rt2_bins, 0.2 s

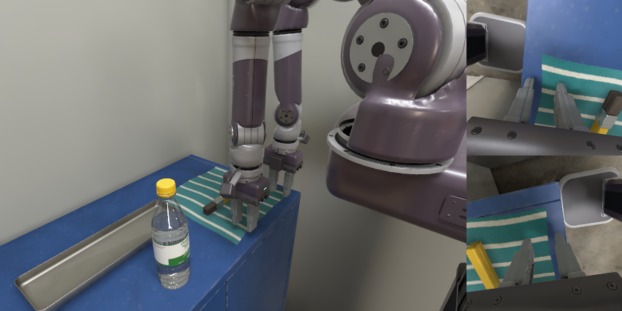R 326 -85 37, 0 0 -100, -100 -2 0, 33. L 320 93 35, -1 0 -100, 100 1 -1, 32. Base. Camera 17 538 456, 55 -72 -42, -79 -61 2

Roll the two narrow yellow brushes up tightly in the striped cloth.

0 132 128 118 128 128 128 179 133 128 117 129 128 128 181 128 128 128
